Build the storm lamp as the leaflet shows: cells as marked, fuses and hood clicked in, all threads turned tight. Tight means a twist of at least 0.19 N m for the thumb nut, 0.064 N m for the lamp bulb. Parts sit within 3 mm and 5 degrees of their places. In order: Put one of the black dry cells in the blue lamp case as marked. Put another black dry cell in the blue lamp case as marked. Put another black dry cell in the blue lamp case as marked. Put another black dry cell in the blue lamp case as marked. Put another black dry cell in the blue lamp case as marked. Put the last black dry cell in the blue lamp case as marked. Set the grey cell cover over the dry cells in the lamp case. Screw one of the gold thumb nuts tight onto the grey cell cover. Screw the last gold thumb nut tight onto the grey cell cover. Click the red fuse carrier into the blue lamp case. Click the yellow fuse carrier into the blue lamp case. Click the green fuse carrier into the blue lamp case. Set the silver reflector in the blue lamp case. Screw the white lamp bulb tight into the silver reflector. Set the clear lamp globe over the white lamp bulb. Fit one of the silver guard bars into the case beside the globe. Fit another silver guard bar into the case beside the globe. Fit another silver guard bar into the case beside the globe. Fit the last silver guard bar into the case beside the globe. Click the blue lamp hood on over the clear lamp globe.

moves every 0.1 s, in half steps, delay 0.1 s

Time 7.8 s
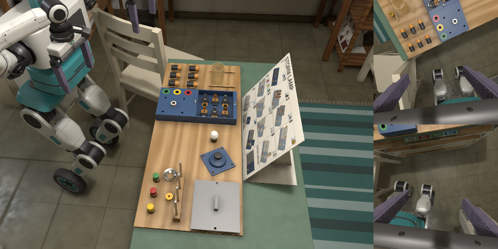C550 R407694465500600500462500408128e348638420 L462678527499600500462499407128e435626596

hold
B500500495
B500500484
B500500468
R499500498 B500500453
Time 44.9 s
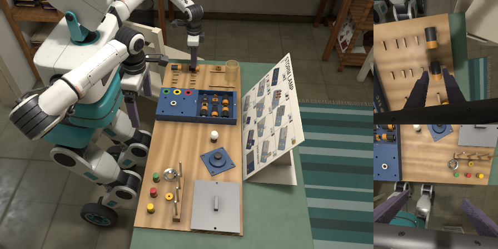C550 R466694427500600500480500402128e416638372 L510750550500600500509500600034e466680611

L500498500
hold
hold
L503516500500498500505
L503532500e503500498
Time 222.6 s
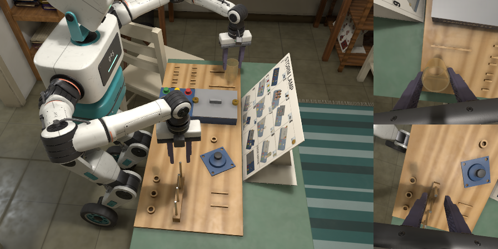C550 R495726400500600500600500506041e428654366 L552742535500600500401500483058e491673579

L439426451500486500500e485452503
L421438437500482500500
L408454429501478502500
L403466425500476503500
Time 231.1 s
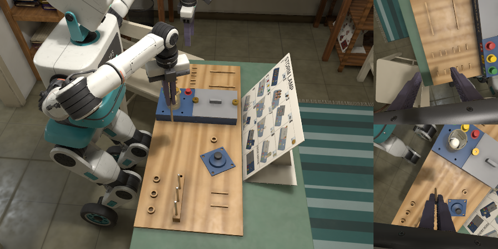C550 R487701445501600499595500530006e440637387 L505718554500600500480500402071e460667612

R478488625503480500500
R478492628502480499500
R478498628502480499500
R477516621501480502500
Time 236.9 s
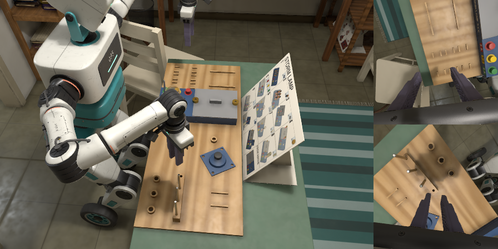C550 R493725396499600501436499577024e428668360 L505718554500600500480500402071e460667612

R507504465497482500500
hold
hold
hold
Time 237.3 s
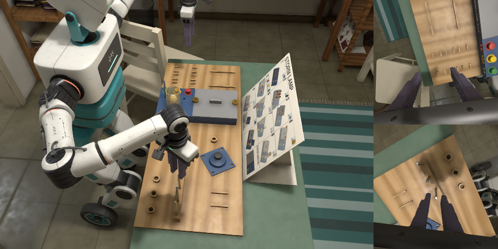C550 R494726387500600500425500566024e426670359 L505718554500600500480500402071e460667612

R501520504
R502538506502500499500
R501544504
R501538502
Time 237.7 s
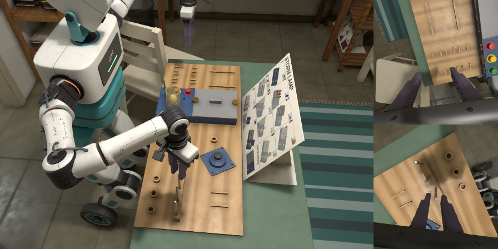C550 R494729388500600500425500566024e426672358 L505718554500600500480500402071e460667612

R500522500
R500508500
hold
hold
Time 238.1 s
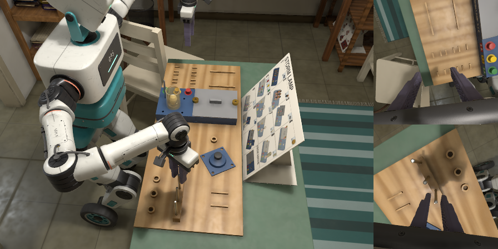C550 R494735388500600500425500566024e426674358 L505718554500600500480500402071e460667612

R500500500500500500476
hold
hold
hold
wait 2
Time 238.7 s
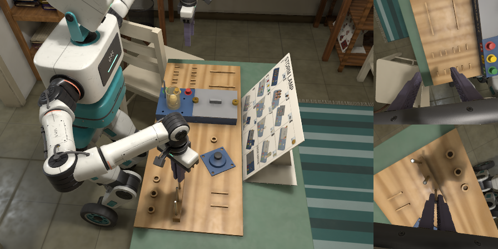C550 R494735388500600500425500566007e426674358 L505718554500600500480500402071e460667612

R500494500
R500470500e497482502
R501440502
R502410509
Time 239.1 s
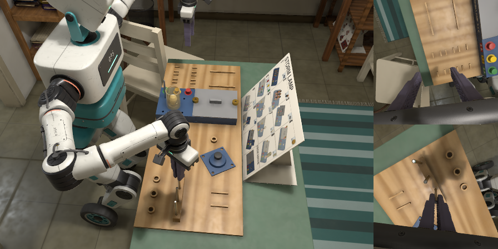C550 R494733388500600501425500566006e425672358 L505718553500600500480500402071e460667612

R501394522
R501400552
R502416580
R504438604e544452542
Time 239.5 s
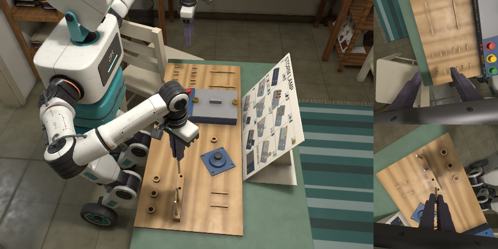C550 R495710396500600500425500566006e429664362 L505718553500600500480500402071e460667612

R506456615e546454548
R505470621e549460553
R505476621e550464558
R505480621
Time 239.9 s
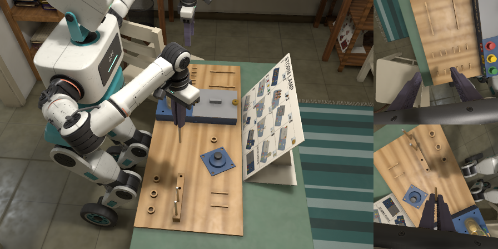C550 R496701421500600500425500566006e439654372 L505718554500600500480500402071e460667612

R504482624
R504482624
R506482622
R506484622e537472590
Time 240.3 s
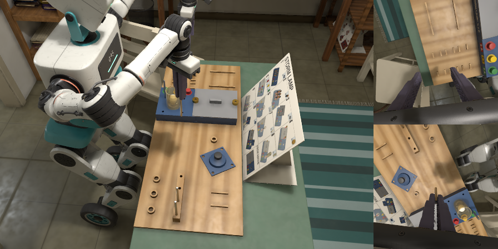C550 R497697448500600500425500566006e451647388 L505718554500600500480500402071e460667612

R506486622
R504496624
R505514621
R504542609
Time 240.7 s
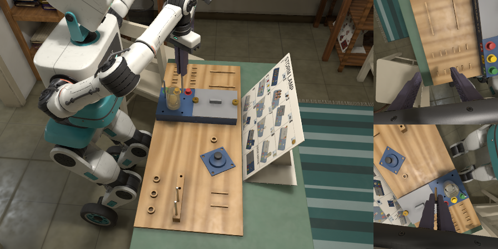C550 R498695472500600500425500566006e459643410 L505718554500600500480500402071e460667612

R504568594
R504592562 L500500500
R503602535
R502588513e516528498
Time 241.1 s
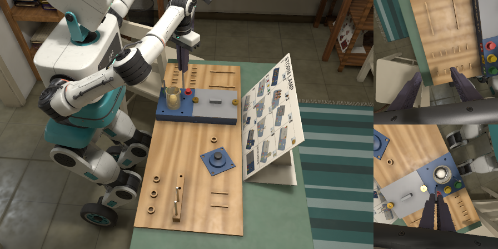C550 R498711493500600500425500566006e465648425 L505718554500600500480500402071e460667612

R500564503
R499534498
hold
hold
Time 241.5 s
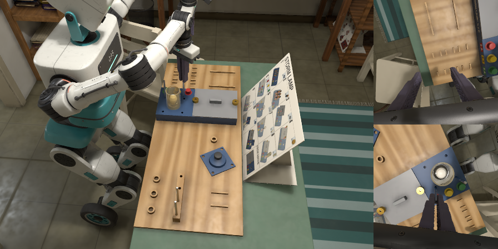C550 R498723494500600500425500566006e468652425 L505718554500600500480500402071e460667612

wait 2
R503504500
R501508502
R500512500
R500512500
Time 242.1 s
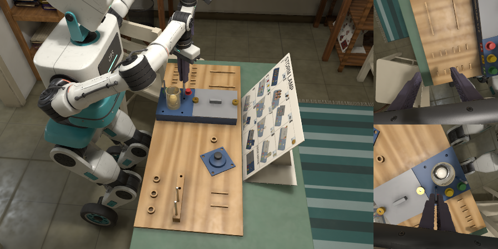C550 R499723494500600500425500567006e468653425 L505718554500600500480500402071e460667612

R500510500
R500510500
R500512500
R500512500
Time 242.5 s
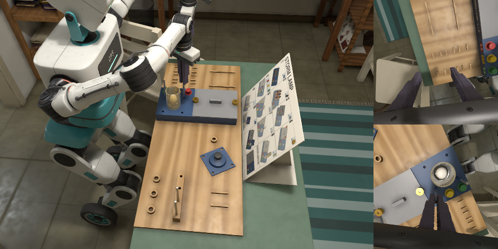C550 R498726494500600500425500566006e468654425 L505718554500600500480500402071e460667612

R500510500
R500510500
R500512500
R500512500
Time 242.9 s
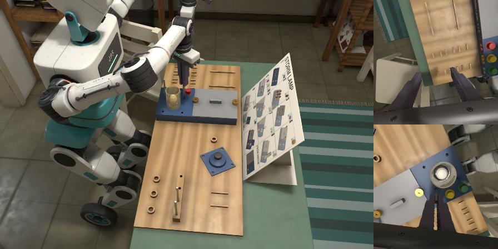C550 R498728494500600500425500566006e469655425 L505718554500600500480500402071e460667612

hold
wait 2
R500500500500500500518
hold
hold
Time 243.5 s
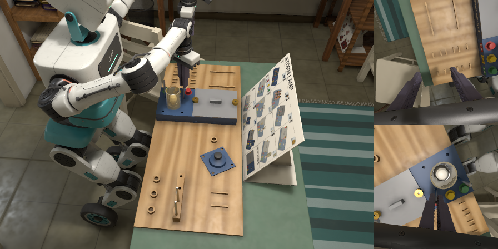C550 R498730494500600500425500566006e469656425 L505718554500600500480500402071e460667612

hold
hold
hold
R500484500
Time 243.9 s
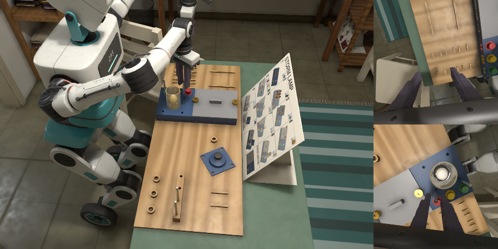C550 R498730494500600500425500567024e469656425 L505718554500600500480500402071e460667612

R500456500
R500430487500496500500
R499414461500488500500
R498424430500478500500
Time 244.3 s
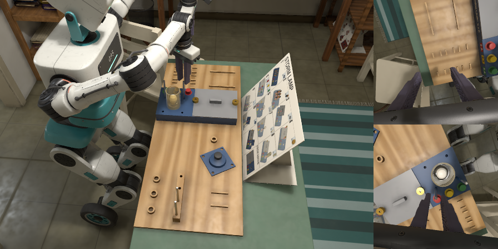C550 R498724493500600500425500566024e467652424 L505718554500600500480500402071e460667612

R495452399500468500500
R495484382498462501500
R494504378498462501500
R494516378498462501500e465522399
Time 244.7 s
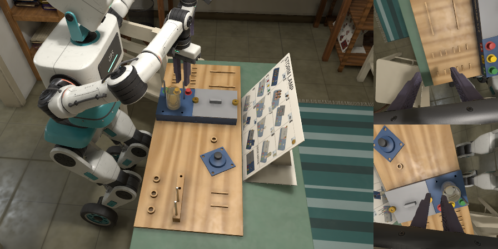C550 R498710476501600501414500551024e462650406 L505718554500600500480500402071e460667612

R494520378498462501500e460526405
R494522378498460501500e455530412
R494522378498460501500
R494522378498462501500
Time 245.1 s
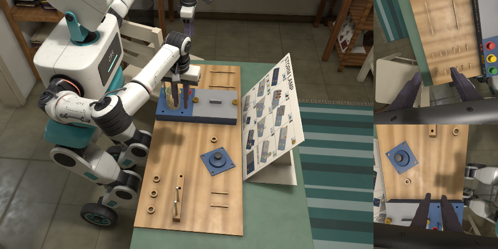C550 R496714446501600501402501520024e453656384 L505718554500600500480500402071e460667612

R494520378498462501500
R494520378498460501500
R495520379498460501500
R495522379498462501500e442528456
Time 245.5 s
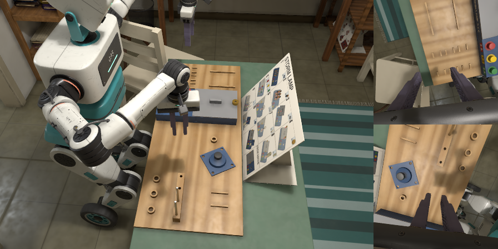C550 R495718419500600501400500490024e441665368 L505718554500600500480500402071e460667612

R495520379497462500500
R494518380497462500500
R494518385498462501500
R495518402498468501500
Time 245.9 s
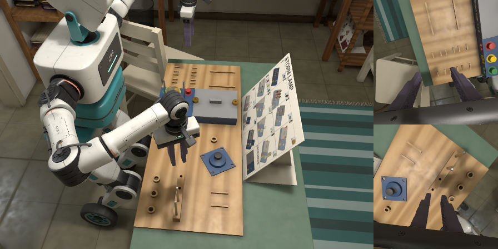C550 R494723393500600501407500463024e428671359 L505718554500600500480500402071e460667612

R497514425497476500500
R498508454497484500500
R500502480
hold
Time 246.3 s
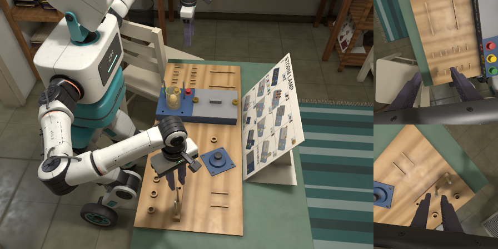C550 R493726376500600501416500446024e422675357 L505718554500600500480500402071e460667612

hold
hold
R501512504
R502526506
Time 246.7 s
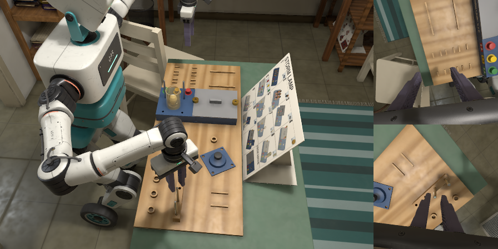C550 R493726376500600500416500445024e422675357 L505718554500600500480500402071e460667612

R501532504
R498532501500500497500
R500528500
R500524500500500500500e497498500
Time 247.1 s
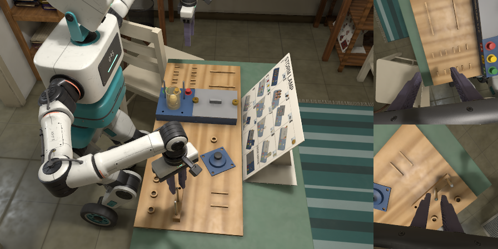C550 R493732376500600500416500445024e422677356 L505718554500600500480500402071e460667612

R500514500e497496500
hold
R500500500
hold
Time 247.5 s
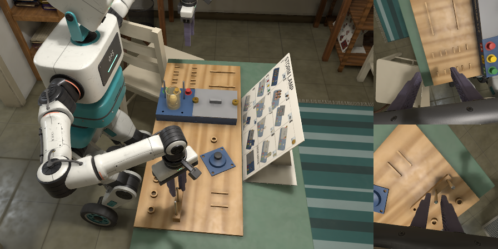C550 R493735376500600500416500445024e421677356 L505718554500600500480500402071e460667612

R500500500500500500476
R500500500
hold
hold
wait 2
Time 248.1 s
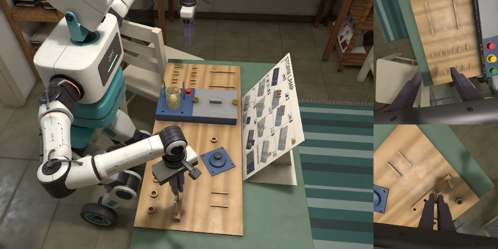C550 R493735376500600500416500445008e421677356 L505718554500600500480500402071e460667612

R500494500
R500470500
R501440502
R499410508500498500500
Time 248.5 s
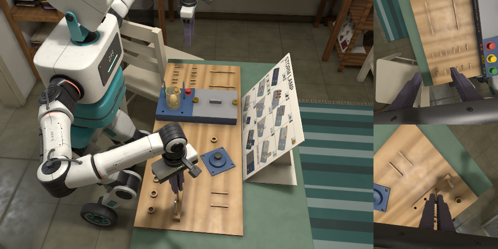C550 R493731376500600500416500445006e421676356 L505718554500600500480500402071e460667612

R497398522500492500500
R491418559500478500500
R484452596500464500500e522470516
R479482617498456501500
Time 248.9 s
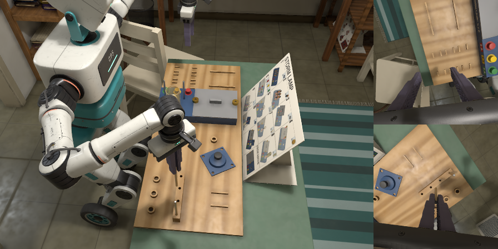C550 R492713386501600500423501436006e425670358 L505718554500600500480500402071e460667612

R479500623501454502500
R479512623503452500500
R479518623503452500500
R480520624501454502500e553484535
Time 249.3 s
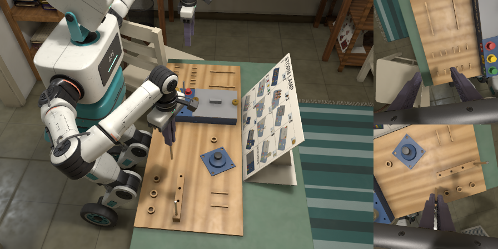C550 R487713412501600499450500413006e432666363 L505718554500600500480500402071e460667612

R480520624501454502500e559484543
R479518623503454500500e561482552
R479520623503454500500
R480518624503454500500
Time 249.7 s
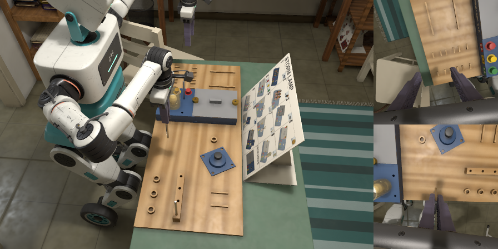C550 R483717438501600499483499402006e445663372 L505718554500600500480500402071e460667612

R480518624503454500500
R481518619503456500500
R482516610503458500500e552494584
R485512588502466499500
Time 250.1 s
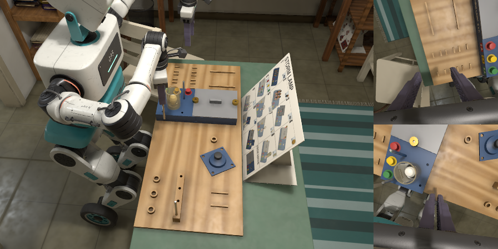C550 R479720461500600500513500401006e460661389 L505718554500600500480500402071e460667612

R489510563502476499500
R495506534503488500500
hold
R501500502500500500500
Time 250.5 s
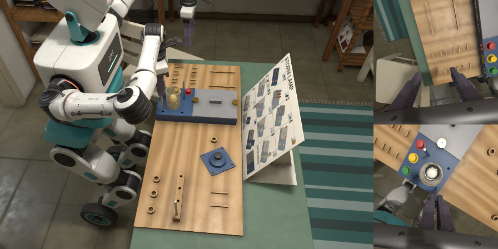C550 R476723476500600500531500405006e466661401 L505718554500600500480500402071e460667612

R500500500
hold
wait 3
R500500497
hold
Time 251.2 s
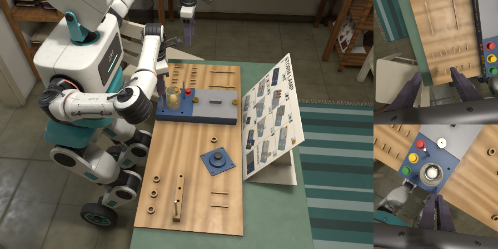C550 R476723476500600500531500405006e466661401 L505718554500600500480500402071e460667612

hold
hold
hold
R500504500
R498508501
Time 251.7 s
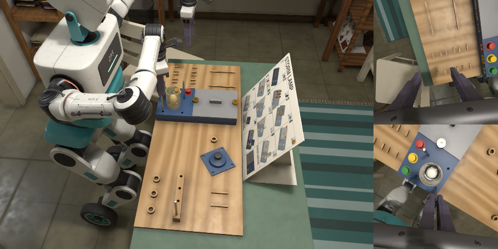C550 R476723475500600500531500405006e466661401 L505718554500600500480500402071e460667612

R498510501
R500508500
R500508500502500499500
R500510500
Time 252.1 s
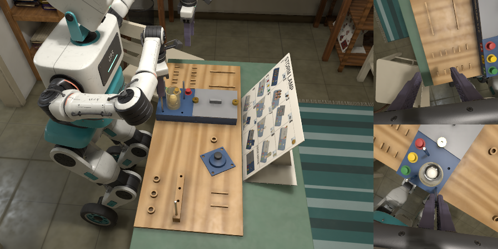C550 R476724475500600500531500405006e466662401 L505718554500600500480500402071e460667612

R502510499
R500510500
R500508500
R500508500
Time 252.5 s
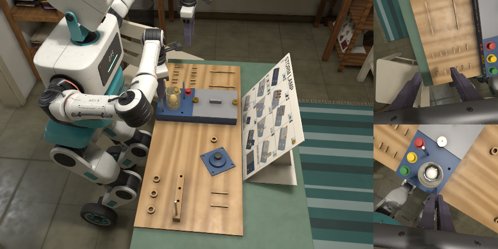C550 R476727475501600501531500405006e466663400 L505718554500600500480500402071e460667612

R500510500
R500510500
R500510500
R500508500
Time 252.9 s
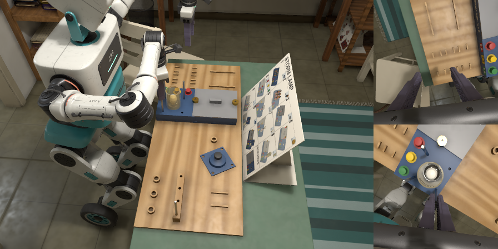C550 R476729475501600501531500405006e466664400 L505718554500600500480500402071e460667612

R500506500
hold
hold
R500500500500500500518
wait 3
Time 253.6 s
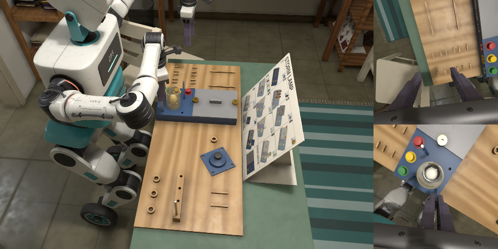C550 R476730475501600501531500405006e467665400 L505718554500600500480500402071e460667612

hold
hold
R500496500
R500472500
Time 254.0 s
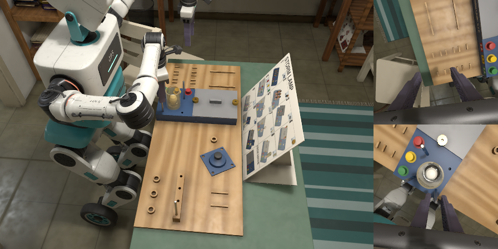C550 R476730475501600501531500405024e467665400 L505718554500600500480500402071e460667612

R500444497
R503422480500504500500e479460488
R506416458498512501500
R511440424500520500500
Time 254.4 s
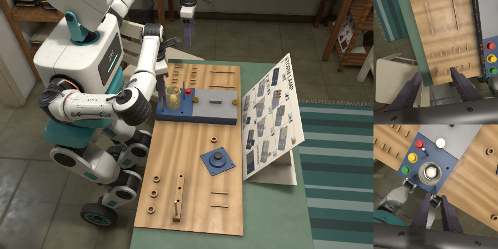C550 R476719474501600501530500405024e464659399 L505718554500600500480500402071e460667612

R516472397500528500500
R516496384498532501500
R515510382498532501500e441522417
R517518381498532501500e437526422
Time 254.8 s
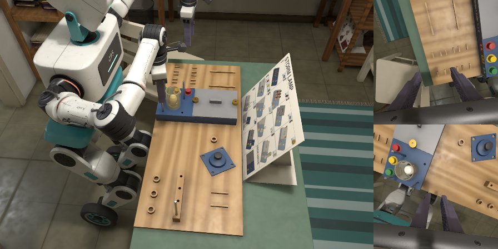C550 R479711457501600501514501401024e455659384 L505718554500600500480500402071e460667612

R517520381498532501500e436528430
R516520384498532501500
R516520384498530501500
R518520383497530500500
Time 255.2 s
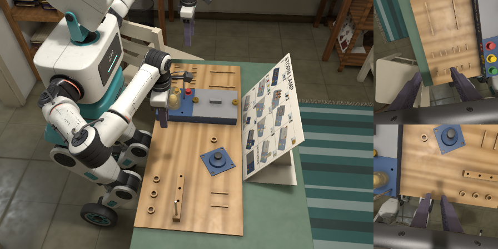C550 R483715428500600501487501401024e440666368 L505718554500600500480500402071e460667612

R518522383497532500500
R516520384497532500500e446518470
R516520384498532501500
R519518384500532500500
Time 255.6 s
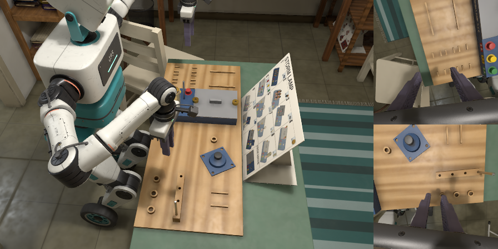C550 R486720402500600500464501407024e428672359 L505718554500600500480500402071e460667612

R518520383499530498500
R516520387497530500500
R516518397497528500500
R514514418497522500500
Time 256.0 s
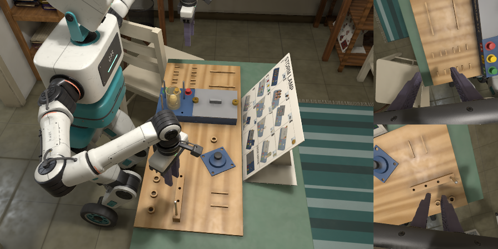C550 R490724377500600501443501418024e420676356 L505718554500600500480500402071e460667612

R510508443497516500500
R506504471
R503502490
hold
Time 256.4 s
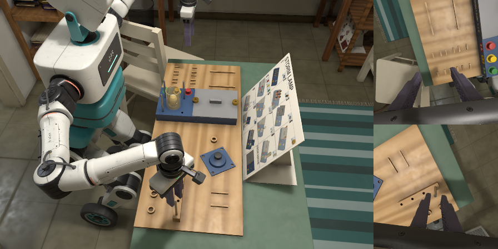C550 R491726364500600501434500425024e419677355 L505718554500600500480500402071e460667612

hold
hold
hold
R501498502
hold
